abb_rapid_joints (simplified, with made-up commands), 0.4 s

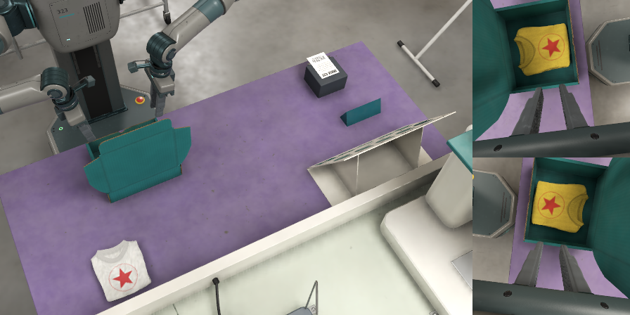R joints 96 36 -73 104 -78 99 -19, 578 -137 214, 2 17 -99, 100 0 2, 31. L joints 117 31 -104 102 -65 77 -23, 579 92 213, 1 -17 -99, -100 0 -2, 31. Torso joints 597. Base. Camera 1698 -226 1669, -48 27 -84, 45 89 2
T_ROB_R: MoveAbsJ [95.9,36.2,-73.1,104.2,-77.8,99.0,-19.4], v10, fine, tool0;
T_ROB_R: g_MoveTo 31.3;
T_ROB_L: MoveAbsJ [117.2,31.3,-103.8,102.5,-64.5,76.8,-23.0], v10, fine, tool0;
T_ROB_L: g_MoveTo 30.8;
Set_torso [597.2];
Set_base [0.0,0.0,0.0];

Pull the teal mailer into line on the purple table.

T_ROB_R: MoveAbsJ [98.4,35.1,-74.2,100.3,-76.3,101.5,-21.5], v60, fine, tool0;
T_ROB_R: g_MoveTo 31.0;
T_ROB_L: MoveAbsJ [118.2,30.3,-103.4,98.6,-62.7,80.7,-25.4], v60, fine, tool0;
Set_base [0.0,0.2,0.0];
